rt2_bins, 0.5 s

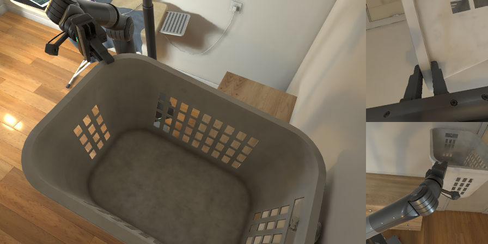R 541 -85 1653, 92 37 -14, -12 -9 -99, 18. Camera 1045 -76 2101, -52 20 -83, 32 95 3

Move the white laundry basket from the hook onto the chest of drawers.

0 127 129 129 118 122 130 254
